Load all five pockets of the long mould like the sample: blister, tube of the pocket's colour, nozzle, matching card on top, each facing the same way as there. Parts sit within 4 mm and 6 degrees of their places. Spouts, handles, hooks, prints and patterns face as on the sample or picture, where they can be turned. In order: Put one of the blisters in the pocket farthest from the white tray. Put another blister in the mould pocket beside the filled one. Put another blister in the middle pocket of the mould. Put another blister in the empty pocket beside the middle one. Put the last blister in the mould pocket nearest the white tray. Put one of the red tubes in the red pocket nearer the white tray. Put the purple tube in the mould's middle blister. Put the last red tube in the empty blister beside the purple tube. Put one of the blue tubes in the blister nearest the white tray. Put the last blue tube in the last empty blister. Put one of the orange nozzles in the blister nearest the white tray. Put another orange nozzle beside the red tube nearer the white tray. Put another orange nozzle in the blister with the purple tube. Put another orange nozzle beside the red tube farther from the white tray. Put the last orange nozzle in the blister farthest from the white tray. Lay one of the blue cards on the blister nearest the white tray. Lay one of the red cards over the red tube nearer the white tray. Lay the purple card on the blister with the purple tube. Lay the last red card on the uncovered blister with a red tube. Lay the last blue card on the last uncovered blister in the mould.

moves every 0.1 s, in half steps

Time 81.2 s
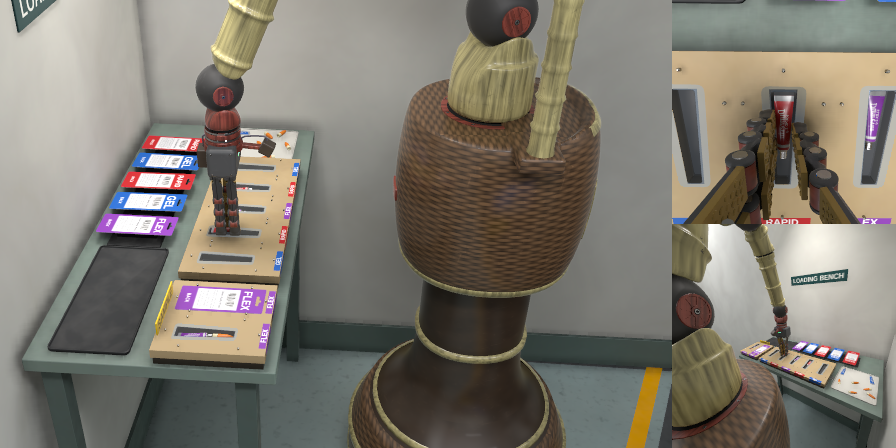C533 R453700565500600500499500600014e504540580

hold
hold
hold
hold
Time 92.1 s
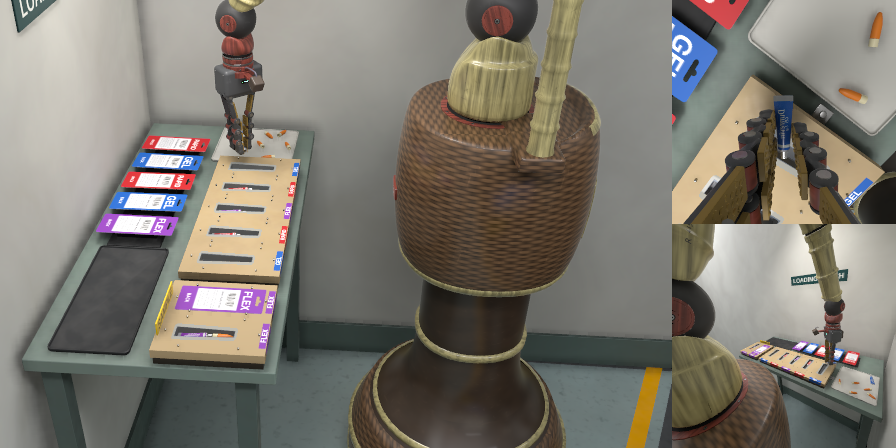C533 R452693637500600500577500564014e507536622

R513496480500428500500
R511496478500428500500
R511498480498432500500
R511500482498436500500
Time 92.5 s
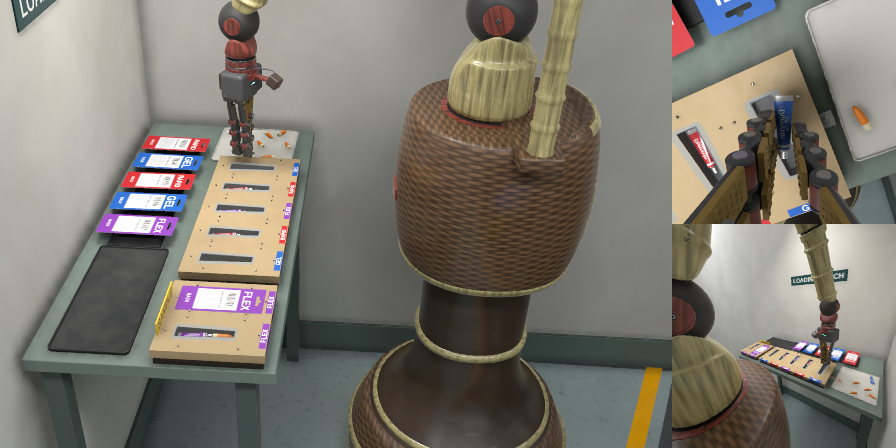C533 R454693633500600500534500594014e507535619

R511502484500442502500
R508508486500454502500
R508516490500466500500
R504516494500478500500
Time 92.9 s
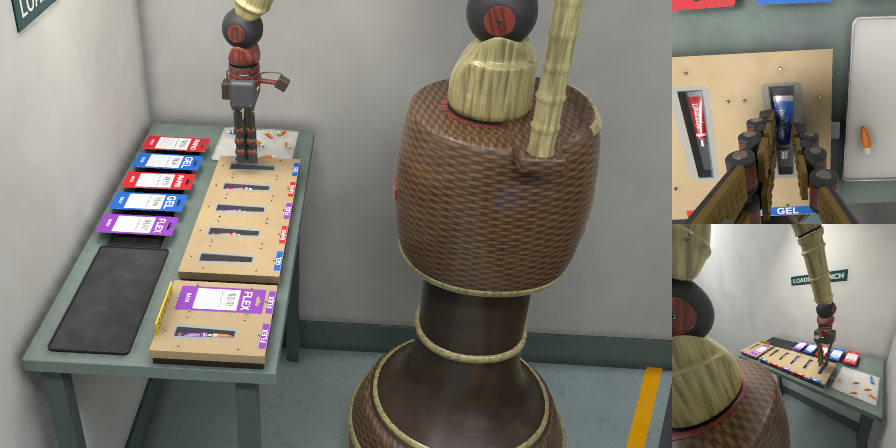C533 R456696630500600500503500600014e507536618

R502510498500488500500
hold
hold
hold
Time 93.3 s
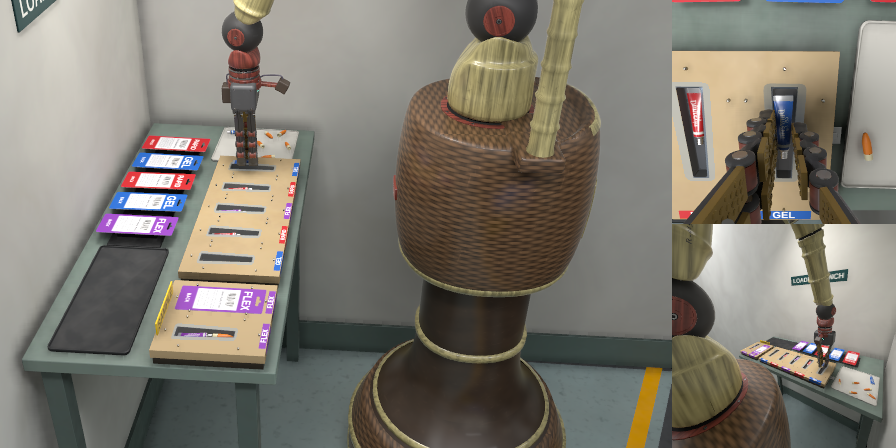C533 R456697630500600500500500600014e506537618

R502498500
hold
hold
R502498500
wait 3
R502500500500498500500
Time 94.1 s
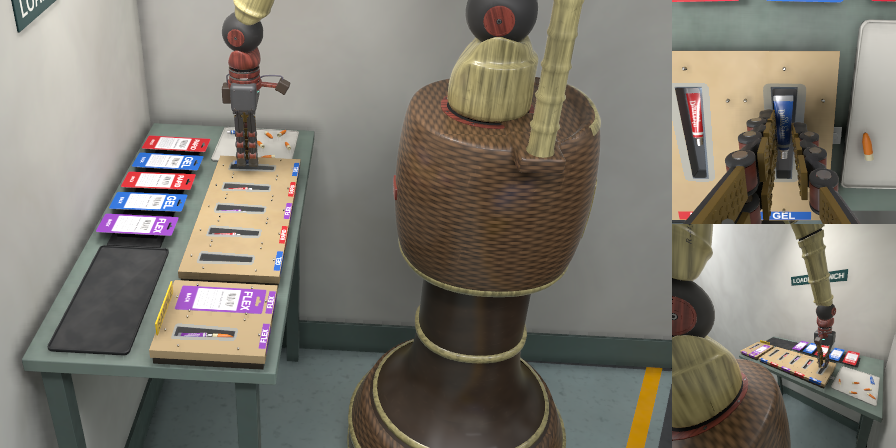C533 R456697630500600500500500600014e506537618

R500504502
R500506502
R502506500
R504504500
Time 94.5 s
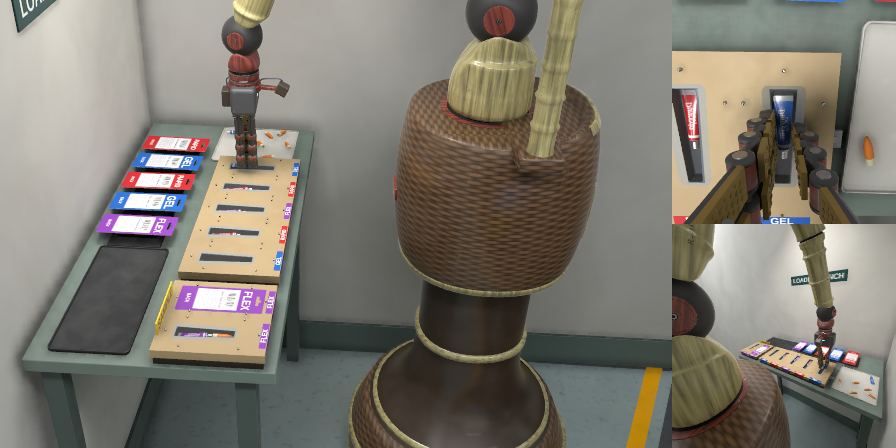C533 R456699630500600500499500600014e505538618

R502502500500500500505
hold
hold
hold
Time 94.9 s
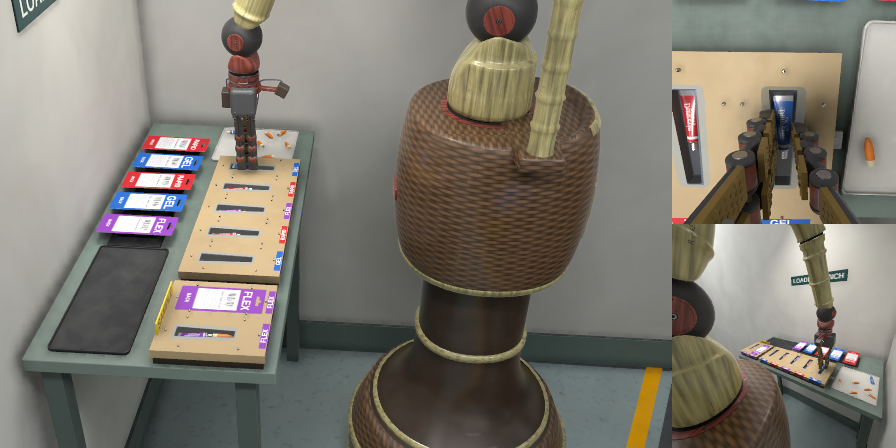C533 R455700630500600500499500600015e504539619

hold
hold
hold
hold
R502490502500500502504
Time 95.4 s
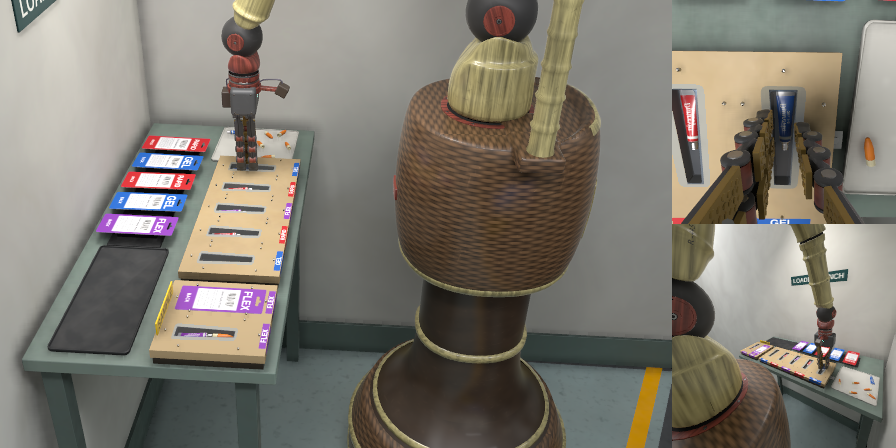C533 R456700630500600500499500600019e504539618

R500480510
R495468530500498500500
R490464552
R484472576500496500500
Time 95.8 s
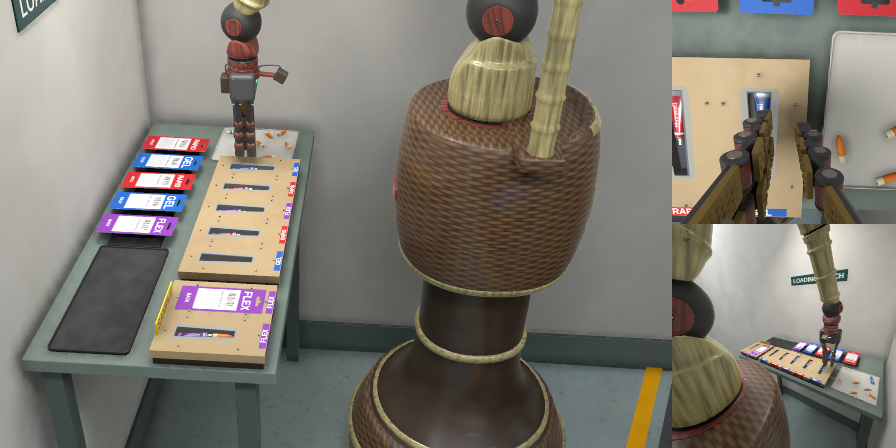C533 R454693638500600500498500600022e507536621

R481486593500494500500
R479496605500494500500
R477498607502494500500
R479498605502494500500
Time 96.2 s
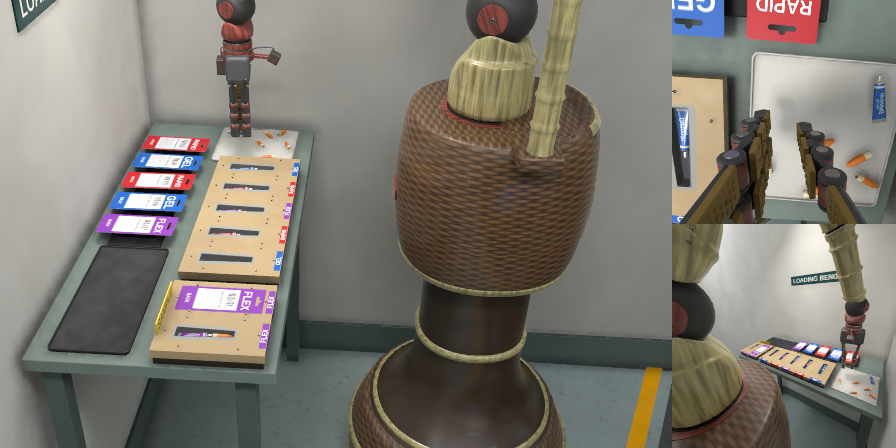C533 R449693661500600499493501600023e506539633

R479496601502494500500
R481500591502494500500
R483504580
R488514558502498502500
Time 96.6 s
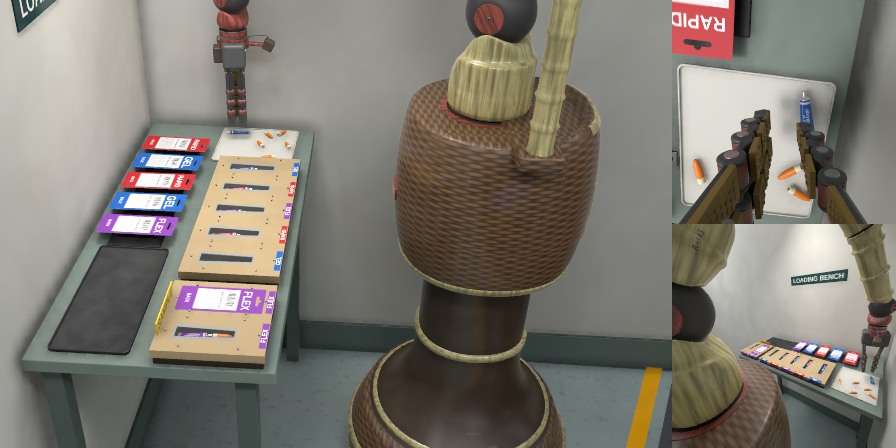C533 R444694680500600499490501599023e504546644

R491520540502498502500
R497520520
R500512510
R502504502
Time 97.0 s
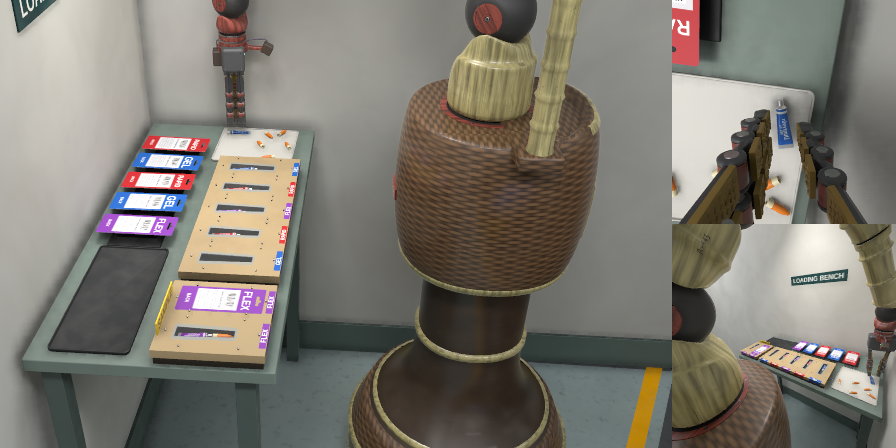C533 R443699685500600500489500599023e503551648

hold
hold
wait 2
R500496496
R500494496
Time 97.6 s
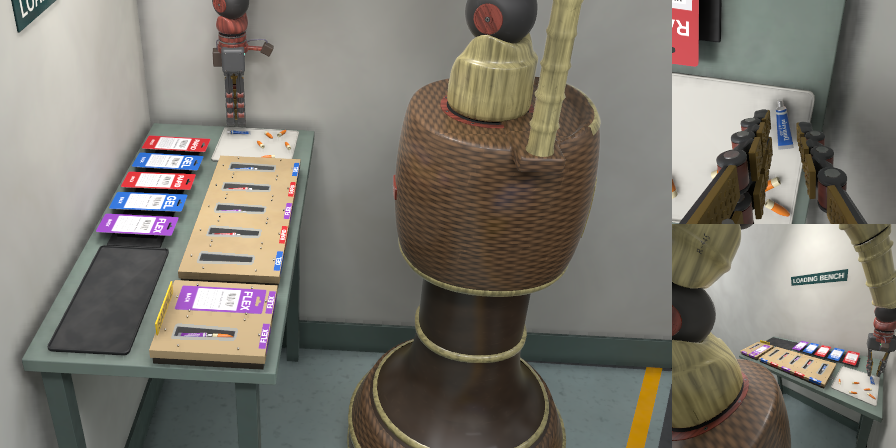C533 R443699685500600500489500599023e503551648

hold
hold
hold
R502502496500496500500
R500508494
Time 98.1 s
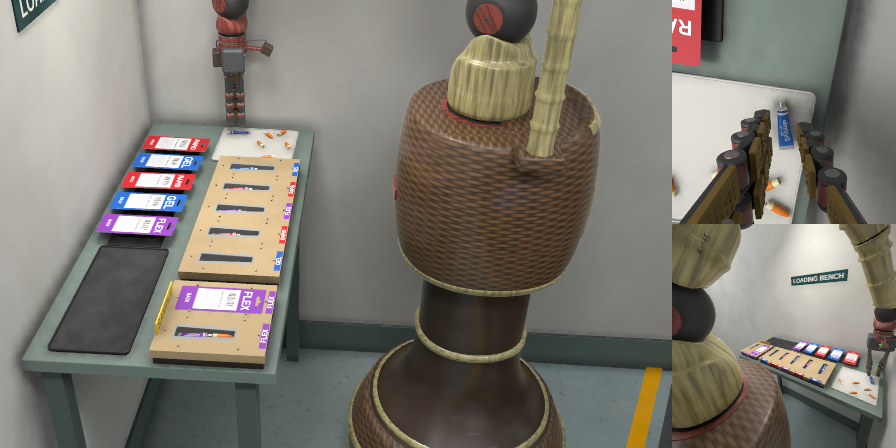C533 R443699684500600500487500599023e503551648

R500520496
R500526498500498500500
R502528498
R502520498
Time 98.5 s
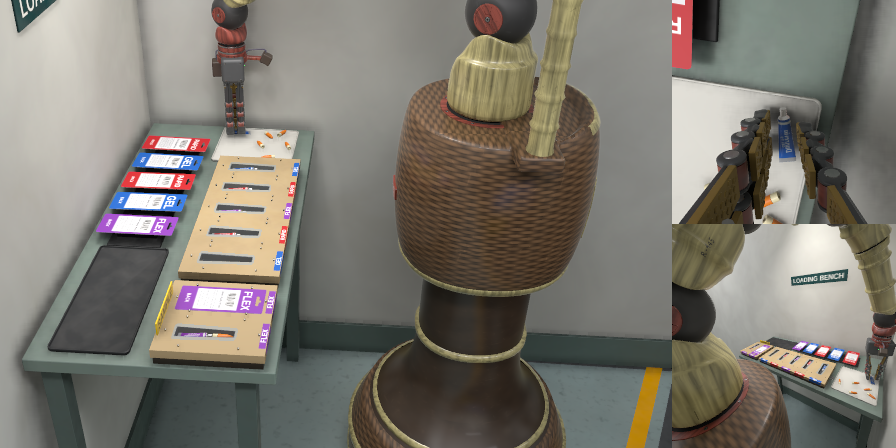C533 R443705684500600500486500599023e501555649

R502512498
R502504498
hold
R502498498500500500490
R502498498500500500489
hold
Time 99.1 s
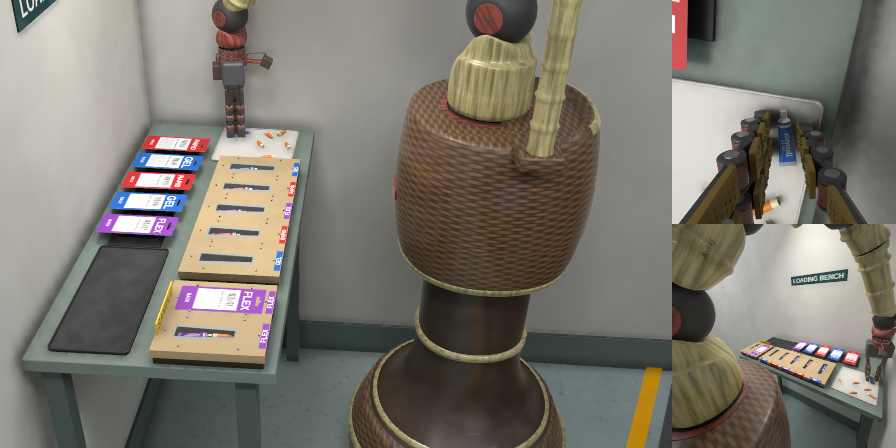C533 R443707684500600500486500599023e500556649

hold
hold
hold
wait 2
R502488496
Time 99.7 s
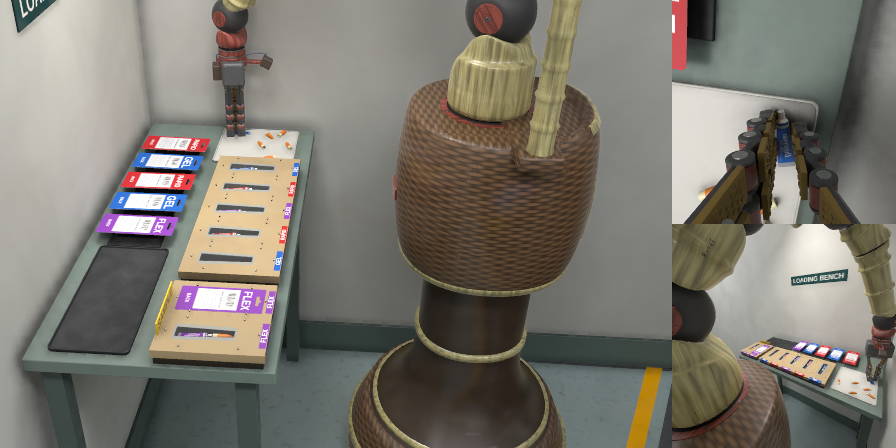C533 R443707684500600500486500599014e500556649

R502478492500496500500
R503458476500486500500
R505444454500474500500
R504440428500460500500
